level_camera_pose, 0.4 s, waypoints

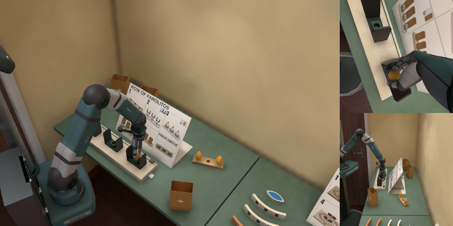R -144 1362 1061, -10 80 -59, 13 60 79, 34, tips 15 24 124, 24 72 126, 7 75 126. Base. Camera 1451, 2 70 71, 100 -2 0
R464840515490580441513560579034t500500500i500500500m500500500 B500500500

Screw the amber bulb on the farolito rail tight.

R465840515447580471570560539017t502514497i499491498m500491497
